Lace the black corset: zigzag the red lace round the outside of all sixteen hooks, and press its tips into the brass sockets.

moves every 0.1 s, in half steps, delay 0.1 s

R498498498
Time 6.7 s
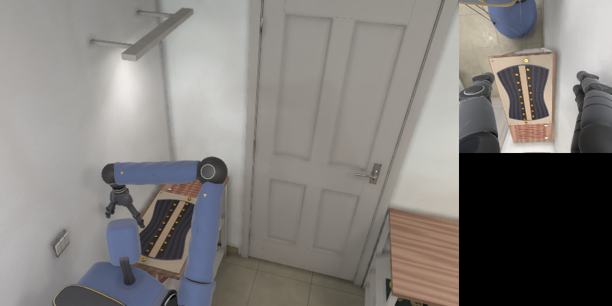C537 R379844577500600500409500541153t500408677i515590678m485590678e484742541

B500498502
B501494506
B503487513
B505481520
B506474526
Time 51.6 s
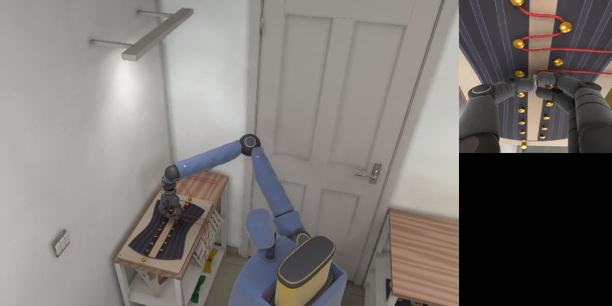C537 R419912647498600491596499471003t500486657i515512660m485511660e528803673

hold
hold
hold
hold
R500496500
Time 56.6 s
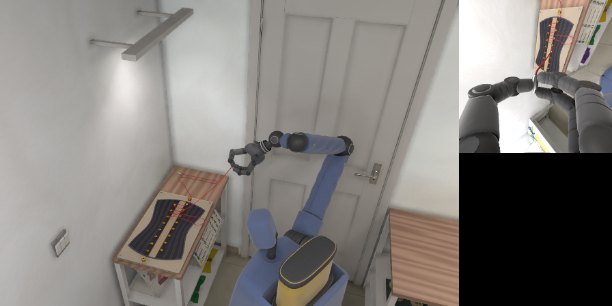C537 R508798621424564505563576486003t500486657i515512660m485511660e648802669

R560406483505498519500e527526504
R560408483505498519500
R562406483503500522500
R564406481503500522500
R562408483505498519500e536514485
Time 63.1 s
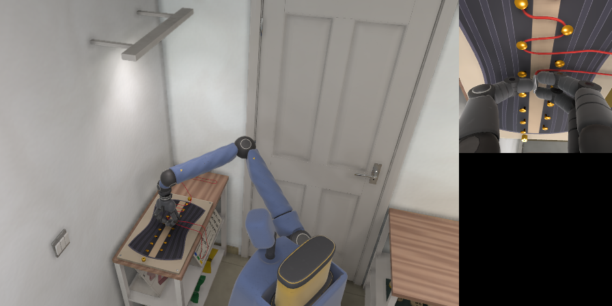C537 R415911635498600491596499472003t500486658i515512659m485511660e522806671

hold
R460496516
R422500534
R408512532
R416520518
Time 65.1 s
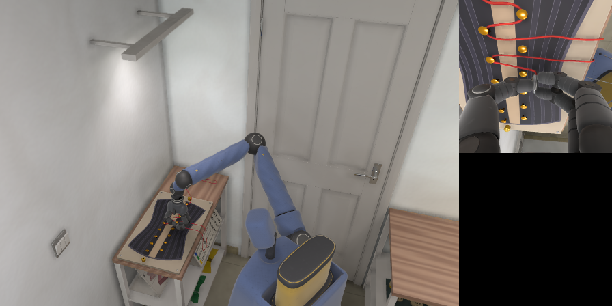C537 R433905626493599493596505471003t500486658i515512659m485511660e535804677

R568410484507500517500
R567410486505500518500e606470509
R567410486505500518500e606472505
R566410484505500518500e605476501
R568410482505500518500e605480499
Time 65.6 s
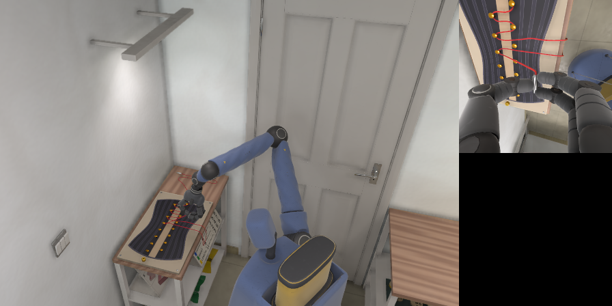C537 R451881622475597499593524472003t500486658i515512659m485511660e563794679

R568410484505500518500e605484497
R566410484505500518500e602488495
R566412484505500518500e602492491
R566412484505500518500e602496489
R566412484505500518500e599500488
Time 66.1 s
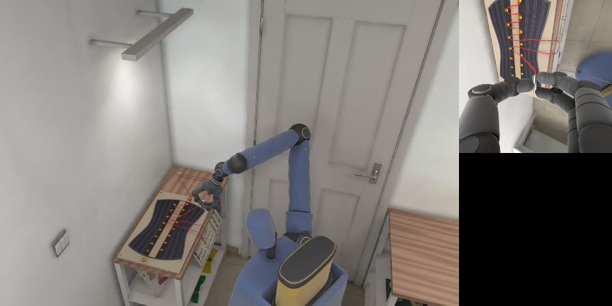C537 R469857618458591504587541473003t500486658i515512659m485511660e592789677

R566412484505500518500e597504486
R566412484507500517500e595508484
R566410484507500517500e593512484
R566412482505500518500e590514483
R566412484505500518500e586516483
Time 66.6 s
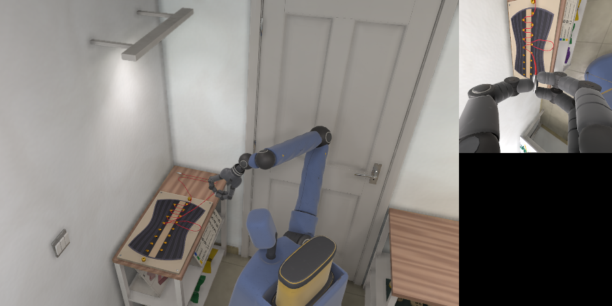C537 R487834614443582509578557476003t500486658i515512659m485511660e618789672

R566412484507500517500e583520484
R564412483507500517500e578520482
R564412483505500518500e574522481
R566412484505500518500e570524482
R566412484507500519500e566524482
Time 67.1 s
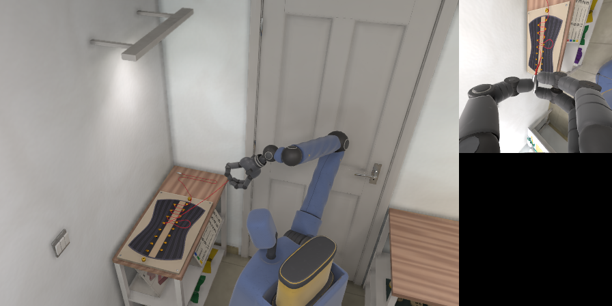C537 R505810611430570512567571479003t500486658i515512659m485511660e639793666

R566414482507500519500e562522481
R566412482505502519500e558522481
R564414485505500518500e552520480
R560418485507500517500e540518486
R557426486506500515500e525516494
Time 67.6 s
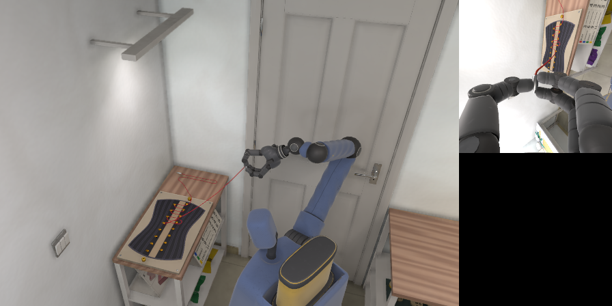C537 R522787607419556516554583483003t500486658i515512659m485511660e654797660

R547438487504502514500e514512500
R535452489503502510500e510510501
R517472491503500506500e506508501
hold
hold
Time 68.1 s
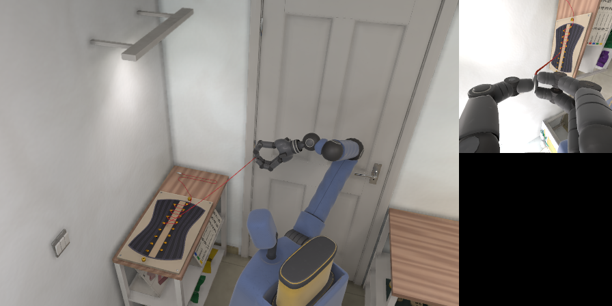C537 R532774605414548518546588486003t500486658i515512660m485511660e657799659

hold
hold
hold
R501498496
hold
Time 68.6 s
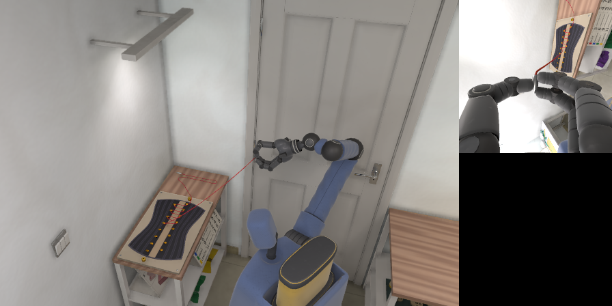C537 R532774605414548518546588486003t500486658i515512659m485511660e657798659

hold
hold
hold
R479534495497500490500
R461572496495500481500
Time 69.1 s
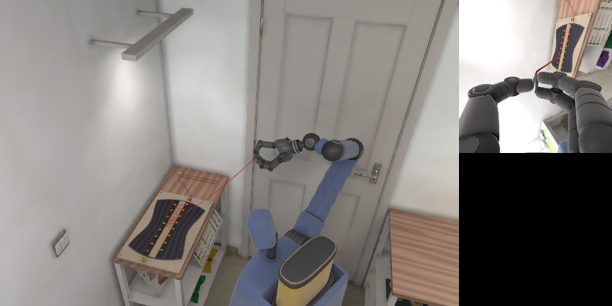C537 R532775605414548518546588486003t500486658i515512659m485511660e657799659

R447592496495500477500e472496518
R447594496493500477500e471496520
R451594497492500475500e463494522
R451596497492498475500e457494522
R449596497492498475500e451494523
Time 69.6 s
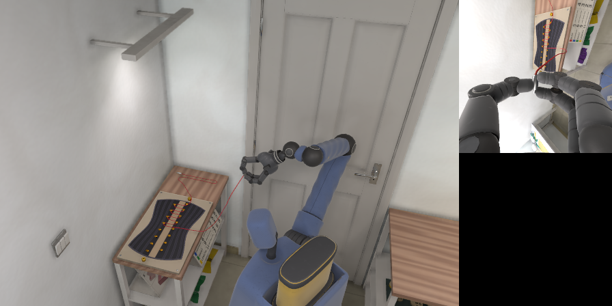C537 R518801605427567514564574480003t500486658i515512659m485511660e648795663

R449594495492498475500e447492524
R449594495492500475500e441492525
R449594497492500475500e435494526
R449594497492498475500e429494527
R447596498492498475500e425496527
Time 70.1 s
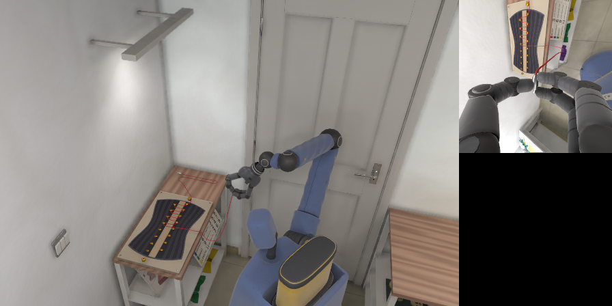C537 R505828605444583508579556476003t500486658i515512659m485511660e631791668

R447596496493500477500e419498526
R449596497493500477500e415502525
R449594497493498477500e411504525
R449596497492498475500e404506524
R449596497492500475500e404506518
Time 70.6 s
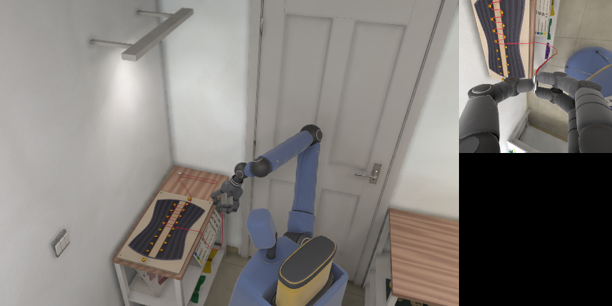C537 R491854605465594501590534473003t500486658i515512659m485511660e606789675

R447596498495500477500e417496502
R447594498495500479500e415496498
R447594498493500479500e402512508
R441594500493500479500e391524514
R436590503495500482500
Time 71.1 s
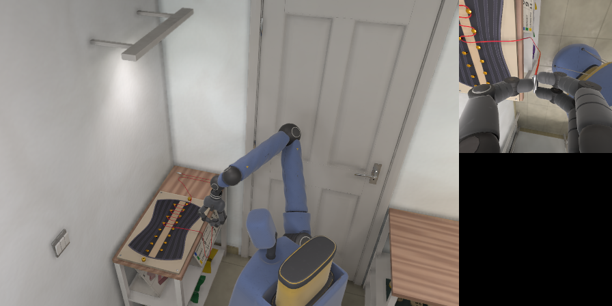C537 R477881605487599495595511472003t500486658i515512659m485511660e579789676

R428582504496500486500
R422574505499500490500
R414566508499500496500e409530497
R411556511e418528494
R405548516e422528491
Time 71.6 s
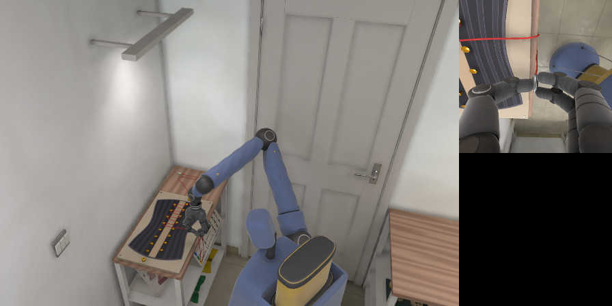C537 R456903608499600491596499472003t500486658i515512659m485511660e549797677

R402540518e423528487
R396526523e428522480
R395514528e434516475
R395502531
R402498533
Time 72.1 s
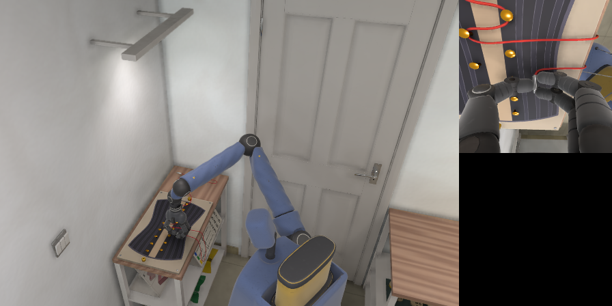C537 R429912615499600491596499472003t500486658i515512659m485511660e528803672

R414496535
R432496532502500502500
R460492520
R487492506
hold
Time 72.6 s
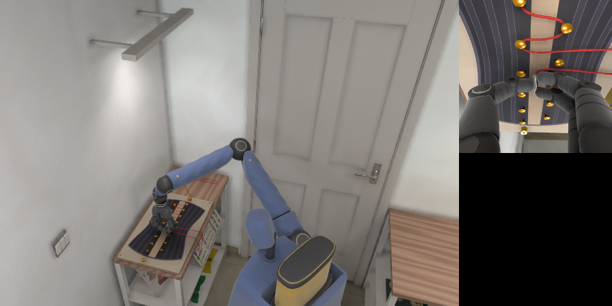C537 R411912622499600491596499472003t500486658i515512659m485511660e515805666

hold
hold
hold
R494498501
R460498516
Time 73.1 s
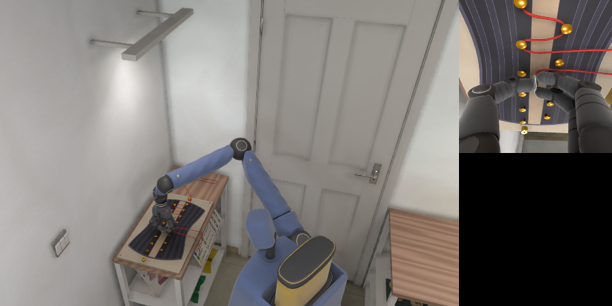C537 R411911622498600492596500472003t500486658i515512659m485511660e516805666

R426500531e449510467
R411510529e435516459
R414520519e434526461
R430520494e438526463
R446512465e448520463
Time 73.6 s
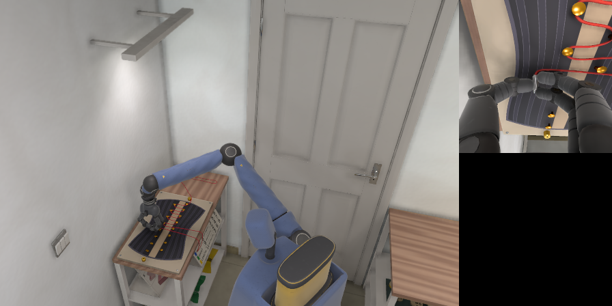C537 R392914629499600491596499472003t500486658i515512659m485511660e503808658

R473502437e465510471
R499494421e483500482
R531478421e508488497
R556468427e528480512
R579476444e543484530
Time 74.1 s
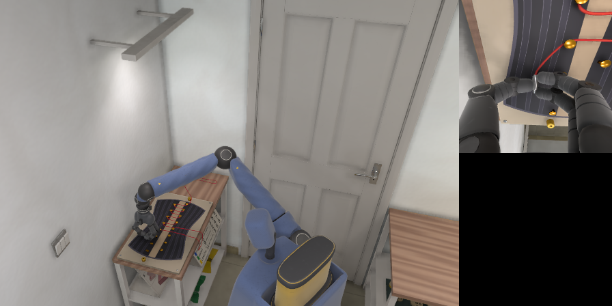C537 R391913612498600492596500472003t500486658i515512659m485511660e497808652

R592492466e553490547
R598502496e563498557
R596500520e571498560
R592498537
R589498540
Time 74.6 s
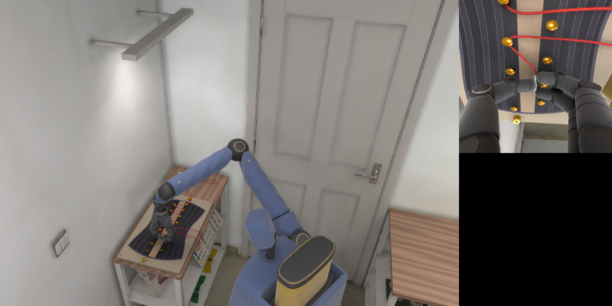C537 R416912609497600492596501472003t500486658i515512659m485511660e512804663

R585508518
R579518486
R556518457e516506514
R528512441e489502494
R492504432e462500477
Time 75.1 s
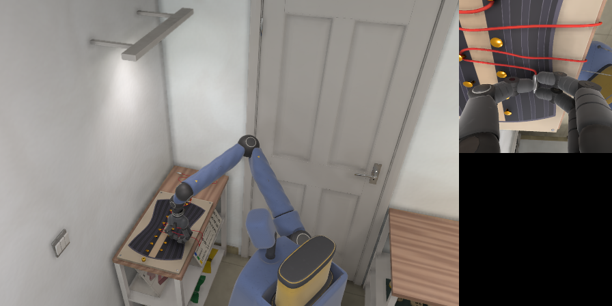C537 R435915607497600492596501472003t500486658i515512659m485511660e526805674

R462496433e444500464
R434480447e438494452
R416468466e440492448
R406476494e445498455
R406494518e450508465
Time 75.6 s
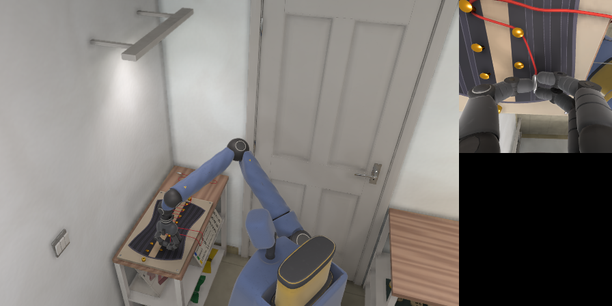C537 R420911594498600492596499472003t500486658i515512659m485511660e513803662

R416502547e465512479
R431502567e478512491
R443498581e490512499
R449500580e490512499
R438510560e470518486
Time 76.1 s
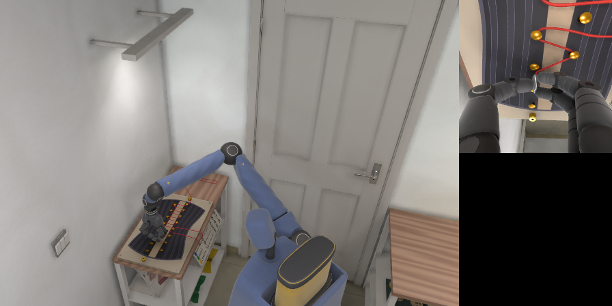C537 R400911610499600491596499472003t500486658i515512659m485511660e504805656

R425520529e449524469
R430522494
R446514465
R475502439
R501494421
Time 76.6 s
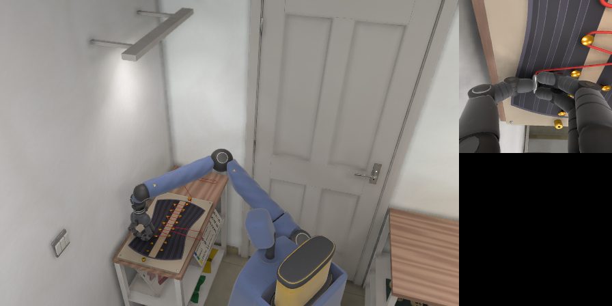C537 R383916612499600491596499472003t500486658i515512659m485511660e492810648

R531478419
R556470427
R579476446
R592492466e549488545
R596500496e559492556
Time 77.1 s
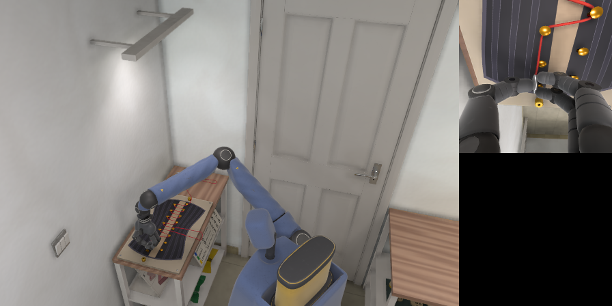C537 R396911594497600492596500472003t500486658i515512659m485511660e495806648

R596498520e566496565
R596494536e575498568
R595486543e580494563
R590460523501498504500e586480550
R583432500501498510500e590464533
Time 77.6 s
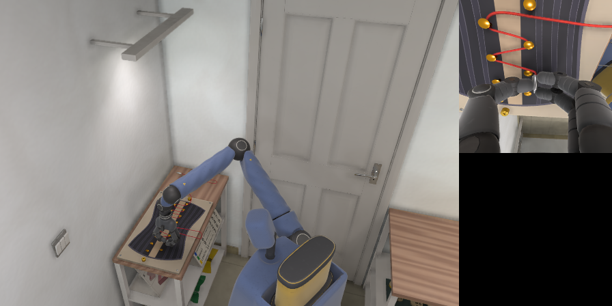C537 R422909601496600492596501472003t500486658i515512659m485511660e514804664

R581420488504498512500
R581420486504496512500
R581422488504496512500
R581420488502496512500
R581420486502498512500e601470512
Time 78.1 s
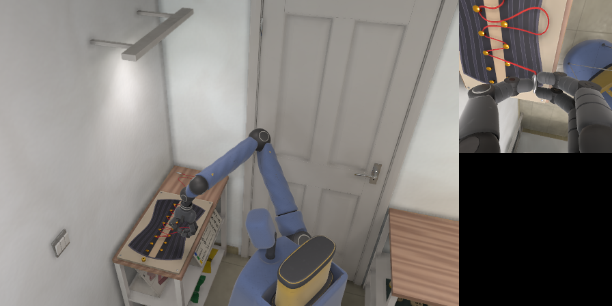C537 R444889598483598495596515475003t500486658i515512660m485511660e540793671

R581420486504498512500e604468505
R581420486504496512500e604474503
R579420486502496512500e606480505
R579420488502496512500
R579422488504496512500
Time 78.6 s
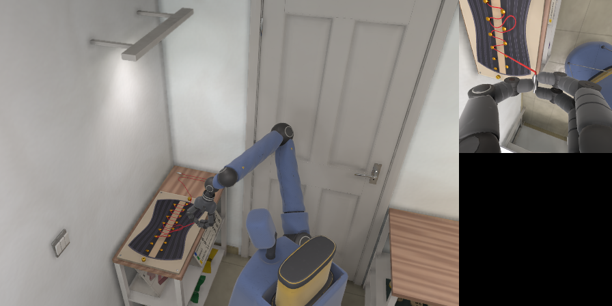C537 R466868595471596497593528478003t500486658i515512660m485511660e569785672

R577426487503498510500
R569430488501498510500
R557442490501498508500e582502496
R543456492501498506500
R523474493
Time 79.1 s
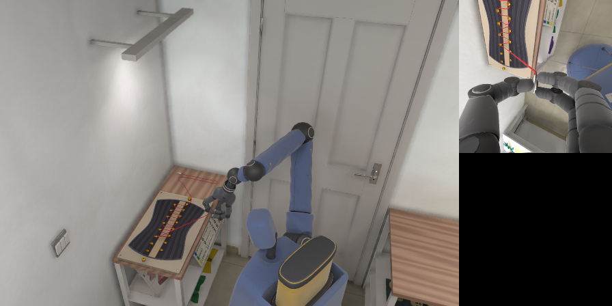C537 R484850593461592499590539481003t500486658i515512660m485511660e595783671

hold
hold
hold
R501498496
hold
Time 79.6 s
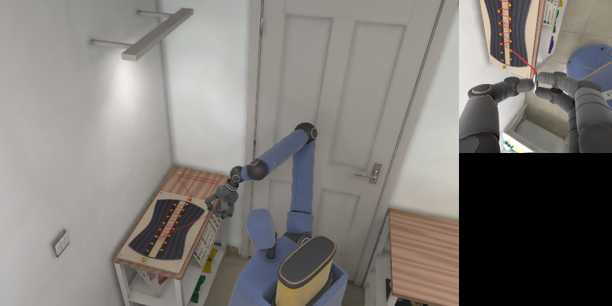C537 R486848592460592499590539482003t500486658i515512660m485511660e598783670

hold
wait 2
R473530494499500494500
R446562490498502488500
R429580486498504486500e397500503
R431580486498504486500e397504501
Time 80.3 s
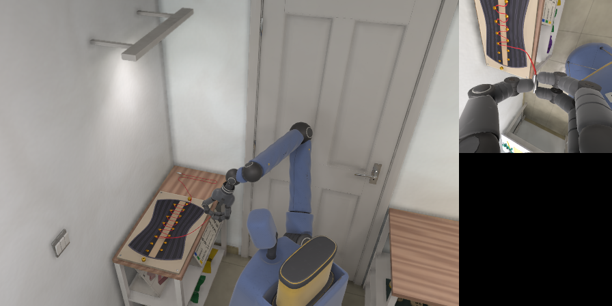C537 R480855592464593498592535481003t500486658i515512660m485511660e589783671

R433580487498504486500e395512501
R432582488496504486500e391520502
R432582488496504486500e391524500
R432582488496502486500e393528498
R431582486496502486500e394534493
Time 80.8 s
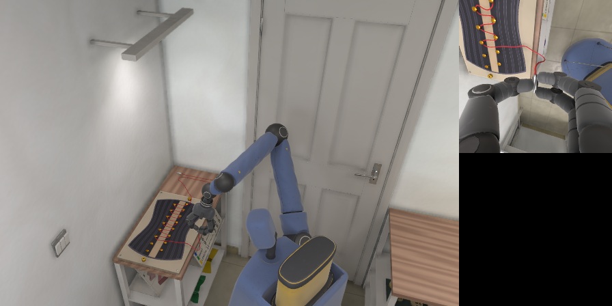C537 R462878589478598496595520476003t500486658i515512660m485511660e558785670

R429582486498504486500e394538491
R430582488498504486500e395540487
R430582490498504486500e399544486
R424576493496504488500e407544483
R417564498497502490500e414542480
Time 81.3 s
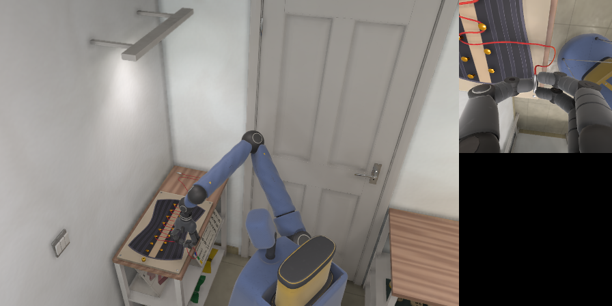C537 R443900586493599493596505473003t500486658i515512660m485511660e529795666

R409542511499502494500
R400522523
R399508531
R404502532
R416498535e464506473
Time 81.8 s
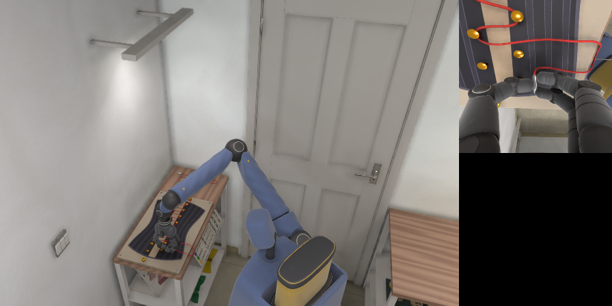C537 R418911591499600491596499472003t500486658i515512660m485511660e509803659

R434496532e472502476
R462494520
R487496506
hold
hold
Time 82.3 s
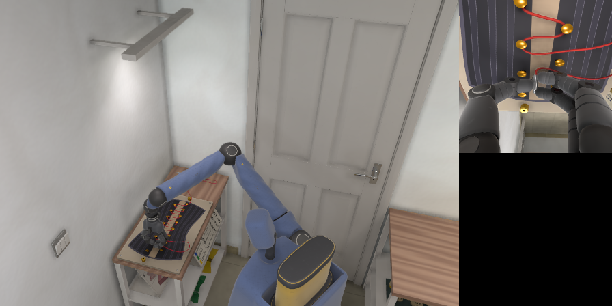C537 R404912597498600491596499472003t500486658i515512660m485511660e503804654

hold
hold
R462498516
R424500533
R408512532
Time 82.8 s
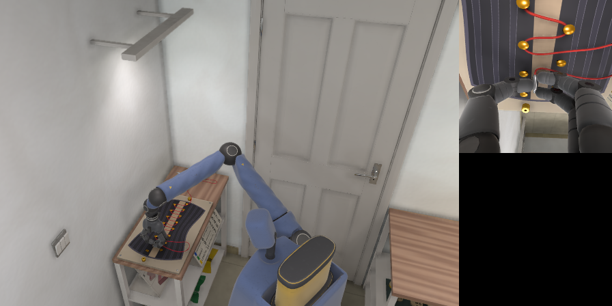C537 R401911599497600491596500472003t500486658i515512660m485511660e501804653

R414520521
R430518492
R448512463
R473504437
R499496423e479498467
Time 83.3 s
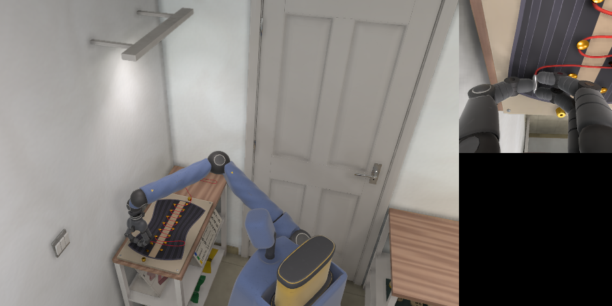C537 R381915601498600491596499472003t500486658i515512660m485511660e487810642

R531478421
R558468427
R579476446
R592492466
R596500496
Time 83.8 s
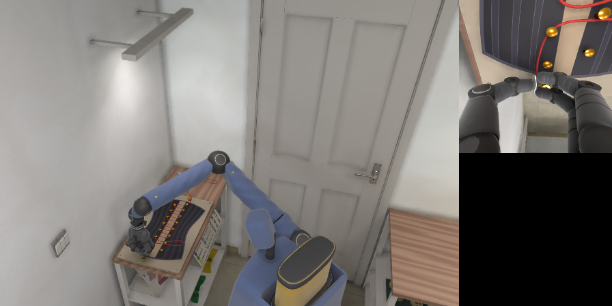C537 R390911582497600492596501472003t500486658i515512660m485511660e489806640

R596500520e560492566
R595498539
R591500541
R587510518
R581518486
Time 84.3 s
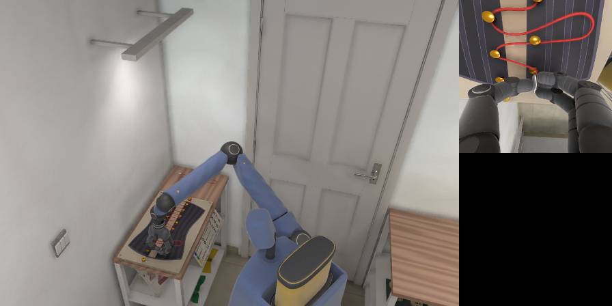C537 R415912587496600492596501472003t500486658i515512660m485511660e506804657

R556518457
R528514441e482504486
R492506430e460500463
R462494433e448500451
R434480447e447496443
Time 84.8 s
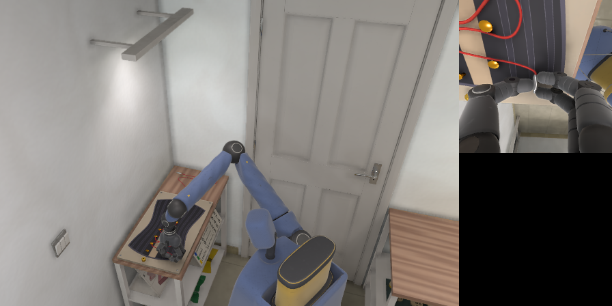C537 R427916577497600492596500472003t500486658i515512660m485511660e506805658

R416470468e453494442
R406478496e458500450
R406494520e462508463
R416500547e475512479
R431500567e487510494
